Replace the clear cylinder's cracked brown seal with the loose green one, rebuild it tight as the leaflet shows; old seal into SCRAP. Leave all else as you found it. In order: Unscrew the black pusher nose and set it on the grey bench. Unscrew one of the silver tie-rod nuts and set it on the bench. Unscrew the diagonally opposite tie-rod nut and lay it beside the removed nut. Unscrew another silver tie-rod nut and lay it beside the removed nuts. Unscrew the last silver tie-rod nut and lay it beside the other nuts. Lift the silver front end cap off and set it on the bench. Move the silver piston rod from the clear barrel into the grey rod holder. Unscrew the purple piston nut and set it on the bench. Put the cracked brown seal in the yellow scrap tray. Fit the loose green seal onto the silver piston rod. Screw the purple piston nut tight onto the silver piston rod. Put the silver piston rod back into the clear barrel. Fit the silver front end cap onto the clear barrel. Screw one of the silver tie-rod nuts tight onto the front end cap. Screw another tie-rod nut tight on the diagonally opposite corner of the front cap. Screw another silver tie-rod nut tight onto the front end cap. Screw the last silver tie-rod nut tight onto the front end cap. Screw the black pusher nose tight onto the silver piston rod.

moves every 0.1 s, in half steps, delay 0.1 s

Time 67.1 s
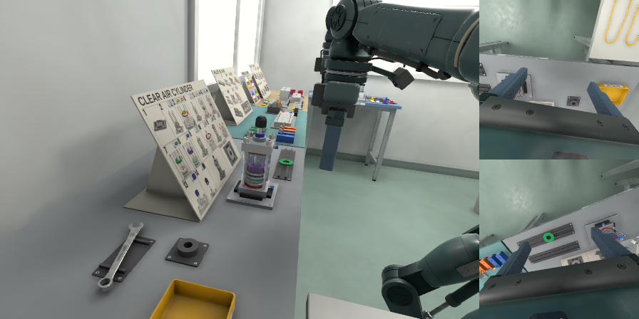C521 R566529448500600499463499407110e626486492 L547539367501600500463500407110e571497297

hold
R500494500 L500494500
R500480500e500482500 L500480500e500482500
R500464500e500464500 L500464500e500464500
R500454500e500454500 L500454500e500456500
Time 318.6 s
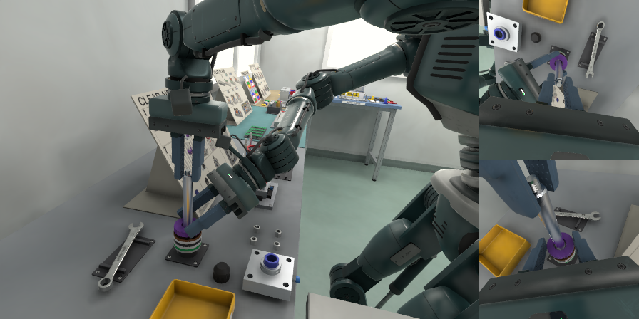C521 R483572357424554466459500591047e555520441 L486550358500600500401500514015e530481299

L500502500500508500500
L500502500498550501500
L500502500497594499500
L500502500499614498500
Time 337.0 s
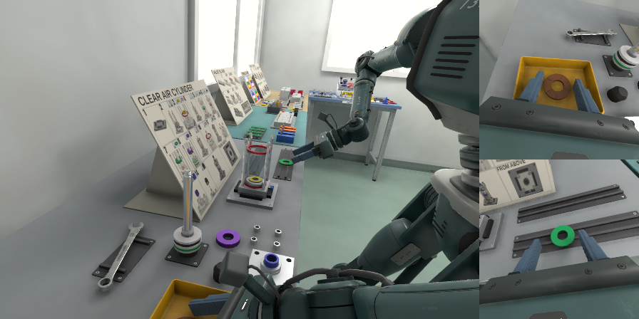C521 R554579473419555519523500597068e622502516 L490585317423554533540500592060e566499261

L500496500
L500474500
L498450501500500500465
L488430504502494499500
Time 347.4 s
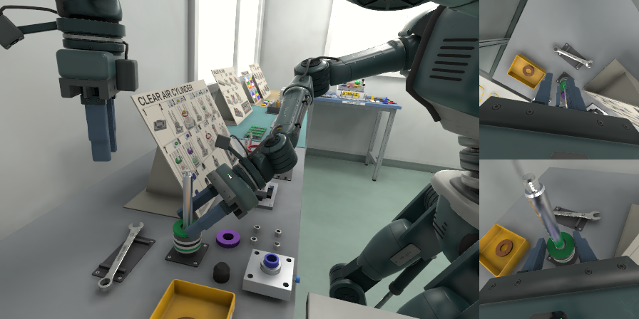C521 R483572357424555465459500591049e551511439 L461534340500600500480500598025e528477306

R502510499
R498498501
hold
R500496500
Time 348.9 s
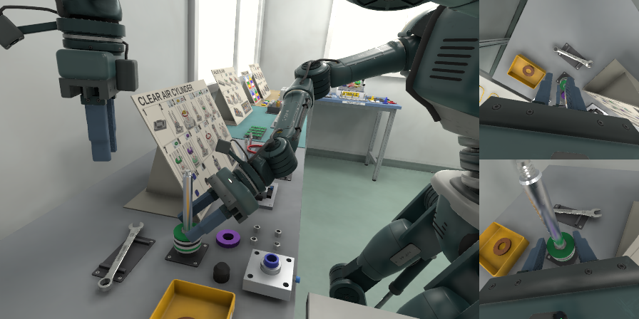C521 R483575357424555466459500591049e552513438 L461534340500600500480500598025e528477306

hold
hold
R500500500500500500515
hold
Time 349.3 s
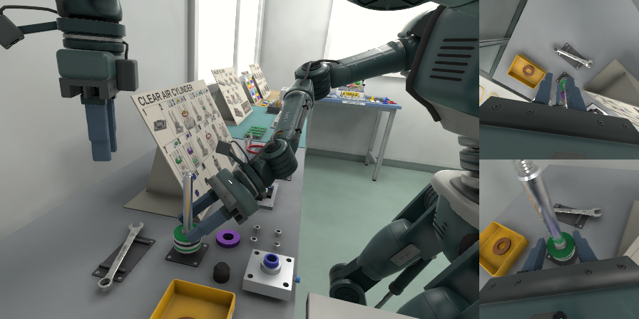C521 R483575357424555465459500591054e552513438 L461534340500600500480500598025e528477306

hold
hold
R504496503
R519486510
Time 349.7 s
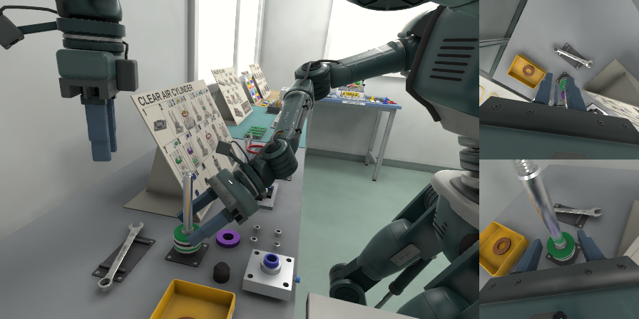C521 R484574357424555465459500591064e552513439 L461534340500600500480500598025e528477306

R538480520
R555488530
R567502536
R572512541
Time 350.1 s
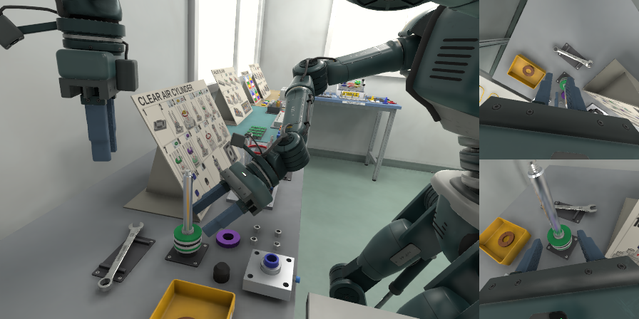C521 R493572362424555465459500591064e552512449 L461534340500600500480500598025e528477306

R568518538
R555530530
R536538521
R516534509
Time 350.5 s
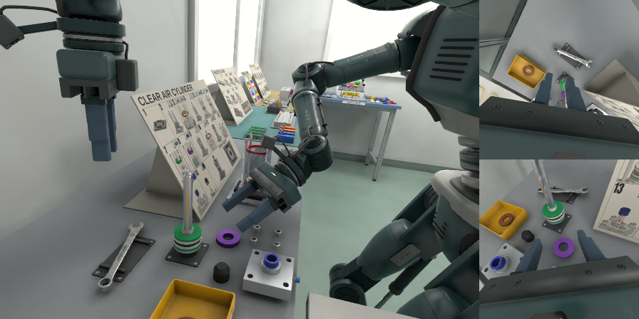C521 R506577369424555465459500591064e555517457 L461534340500600500480500598025e528477306

R502526504
R499514498
hold
hold
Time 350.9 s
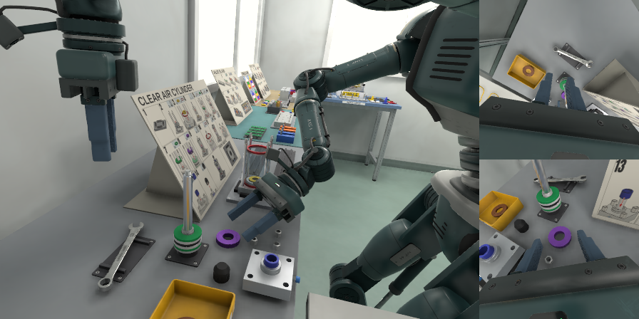C521 R507581370424555466459500591064e556519456 L461534340500600500480500598025e528477306

R485510494
R474518489
R473518487
R481514490
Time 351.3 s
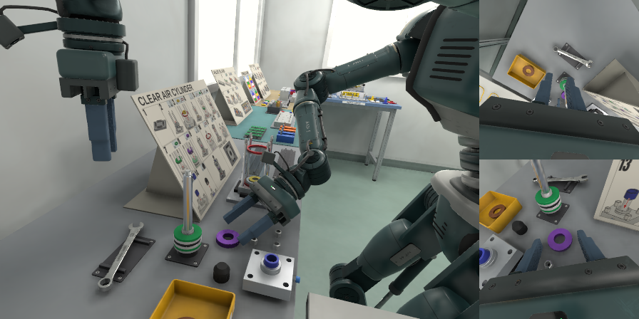C521 R503584368424555466459500591064e556520453 L461534340500600500480500598025e528477306

R488508495
hold
hold
R502500499500500500460
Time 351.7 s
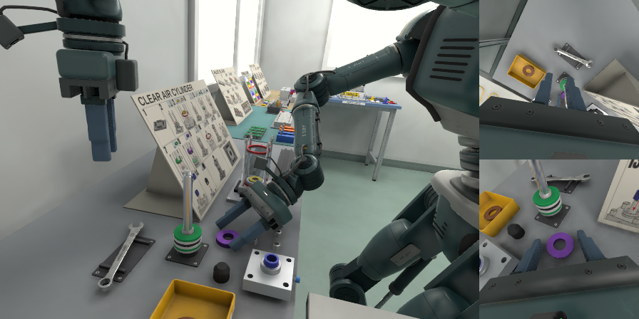C521 R501585367424555466459500591064e556521452 L461534340500600500480500598025e528477306

R501500502500500500460
R500500500500500500460
R500500500500500500460
R500500500500500500490
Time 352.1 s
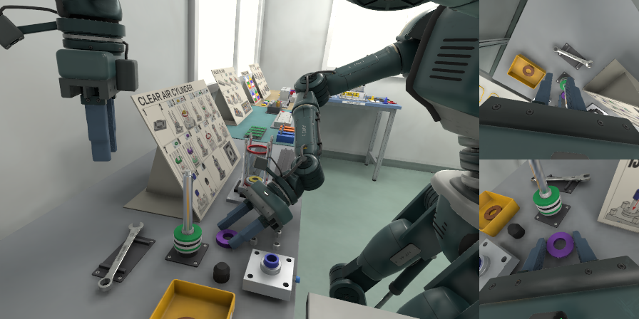C521 R501585367424555466459500591048e556521452 L461534340500600500480500598025e528477306

R500500500500500500490
R500500500500500500490
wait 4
R500490500
R500474500
R498448501
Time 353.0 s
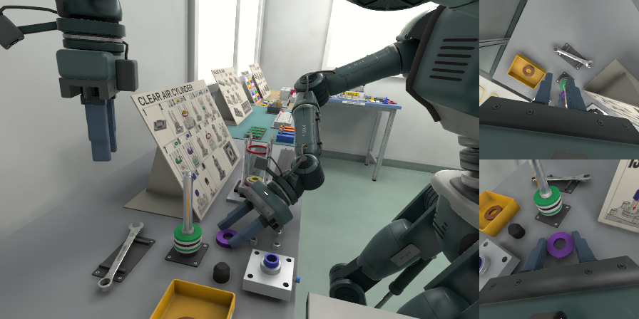C521 R501584367424555466459500591047e555519452 L461534340500600500480500598025e528477306

R500424500
R500406500
R498398501e481428515
R497392499
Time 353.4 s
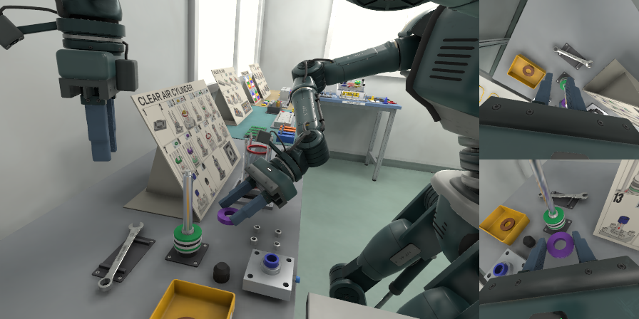C521 R502566367424555466459500591047e552506456 L461534340500600500480500598025e528477306

R496394497
R487400493
R474412485
R453440473
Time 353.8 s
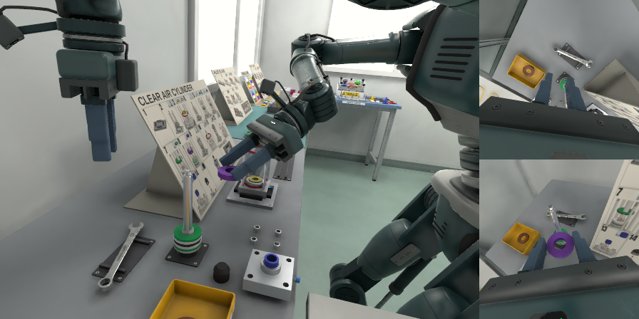C521 R500543366424555466459500591047e549492457 L461534340500600500480500598025e528477306

R435470464
R432490462
R440502464499500503500
R464514479
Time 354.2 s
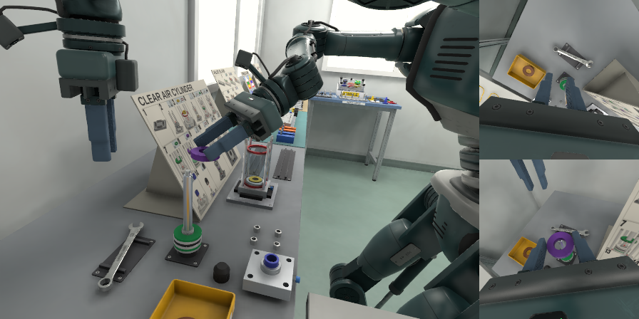C521 R485537358424555466459500591047e548490447 L461534340500600500480500598025e528477306

R486522491
R497516499
hold
hold
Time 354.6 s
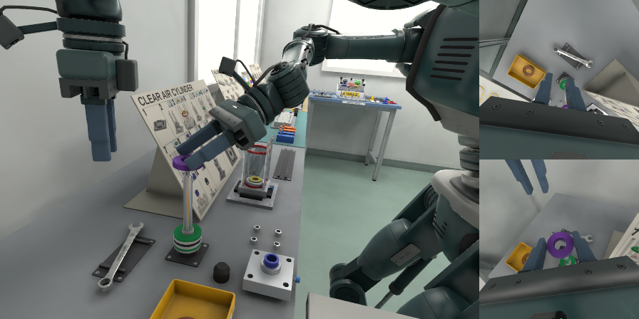C521 R483540357423554465459500591047e548492445 L461534340500600500480500598025e528477306

R500502500
R500504500
R500516500
R500532500
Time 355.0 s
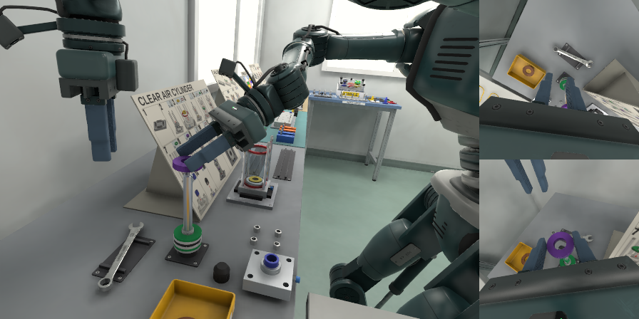C521 R483542357423554465459500591047e548493445 L461534340500600500480500598025e528477306

R499546498
R501556497500498500500
R502570499
R500580500
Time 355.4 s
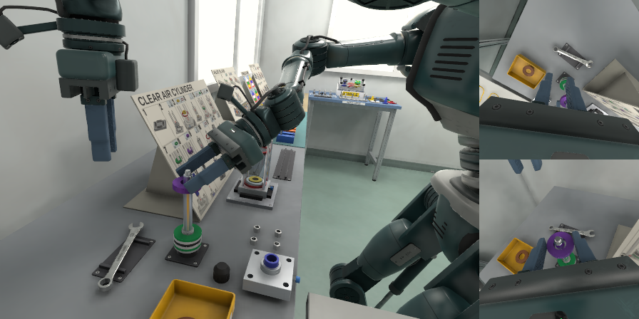C521 R483555357424554465458500591047e549501443 L461534340500600500480500598025e528477306

R500578500
R501570502 L503500501500502500500
R503548501 L516502512500512500500
R502528499 L531504524500526500500
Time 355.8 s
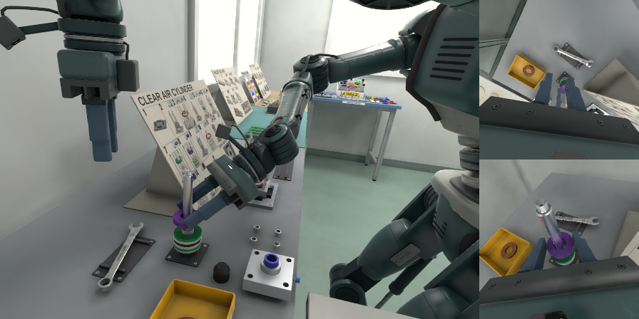C521 R483570357424554465458500591047e551511440 L463535342500600500487500599025e529477305

R500512500 L549508537500540500500
L561510546500550500500
L569510552500556500500
L569512552499558498500e508498485
